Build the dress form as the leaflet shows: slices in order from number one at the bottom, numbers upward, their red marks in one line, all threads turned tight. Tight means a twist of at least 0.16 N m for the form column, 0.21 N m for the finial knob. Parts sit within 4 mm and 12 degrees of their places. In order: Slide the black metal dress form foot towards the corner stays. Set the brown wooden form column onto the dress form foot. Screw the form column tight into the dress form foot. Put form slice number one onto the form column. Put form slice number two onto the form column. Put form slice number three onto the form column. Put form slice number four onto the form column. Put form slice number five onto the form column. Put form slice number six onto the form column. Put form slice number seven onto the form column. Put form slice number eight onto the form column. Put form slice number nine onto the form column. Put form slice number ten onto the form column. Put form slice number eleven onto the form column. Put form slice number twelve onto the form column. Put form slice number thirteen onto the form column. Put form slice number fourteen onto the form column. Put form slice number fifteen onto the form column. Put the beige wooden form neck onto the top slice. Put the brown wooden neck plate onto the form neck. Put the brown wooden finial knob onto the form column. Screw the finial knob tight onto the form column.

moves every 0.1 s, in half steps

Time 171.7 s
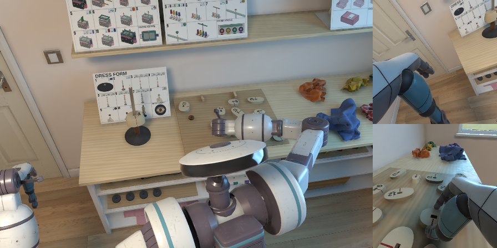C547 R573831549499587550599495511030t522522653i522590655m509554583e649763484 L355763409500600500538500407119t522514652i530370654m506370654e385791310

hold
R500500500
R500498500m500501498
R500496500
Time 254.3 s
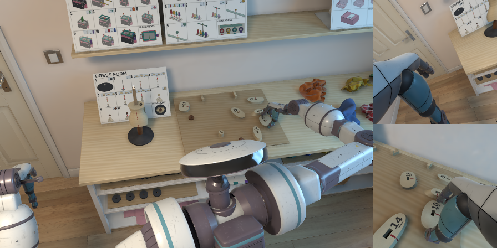C547 R622830569470595495478498598051t521515653i521617656m509554585e687744446 L355763409500600500538500407119t522514652i530370654m506370654e384791311

R499502497498516499500t501514499m500500496
R497500497500532500500
R495500496500542500500m500500497
R493500496500544500500
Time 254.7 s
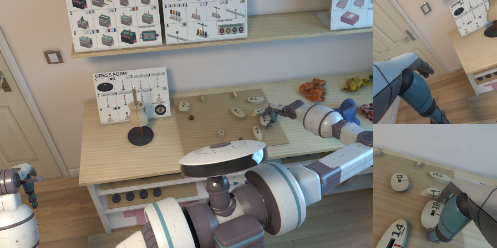C547 R622831568469595501501499600051t521515653i521618656m509555580e688742444 L355763409500600500538500407119t522514652i530370654m506370654e384791311

R493500496500544500500m500501498
R493500496501548498500
R492498497501552498500
R491498497500554500500
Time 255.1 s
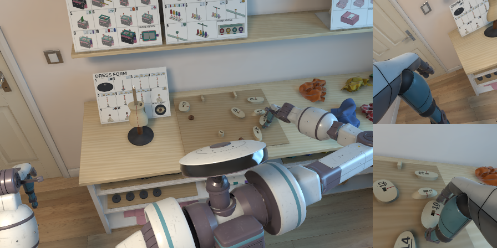C547 R621830568471595512536499593051t521515653i521618656m509555579e689743444 L355763409500600500538500407119t522514652i530370654m506370654e384791311

R492500497500554500500
R492500497501554498500
R492500497501554498500
R489500496499554497500
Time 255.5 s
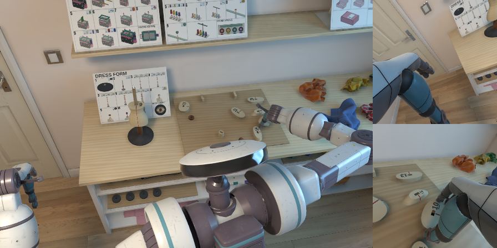C547 R620830567478595523569499572051t521515653i521618656m509555579e686746449 L355763409500600500538500407119t522514652i530370654m506370654e384791311

R491502497499552497500e468524546
R488502498499548497500
R490502499498540499500 L500500500
R494504498498522499500
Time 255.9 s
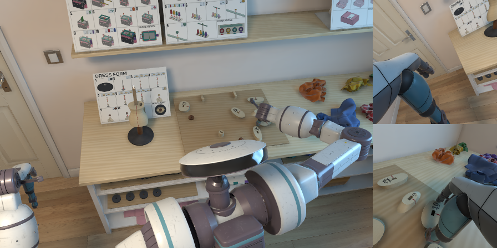C547 R618831567486595528588499548051t521515653i521618656m509555579e680751457 L355763409500600500538500407119t522514652i530370654m506370654e384791310

hold
hold
hold
Rt500508499i500495501
R500502500t500501500i500499500
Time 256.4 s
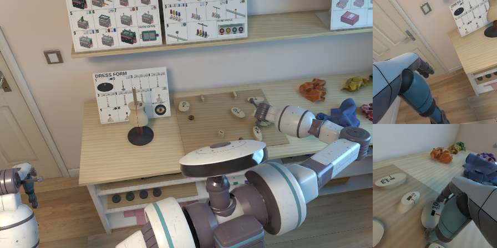C547 R618831567486595528588499547052t521515653i521618656m509555579e679751458 L355763409500600500538500407119t522514652i530370654m506370654e384791310

R500500500t500499500i500501500
R501494498
R502470494500498500500t501500500i500502499
R505448491502490501500i500502499
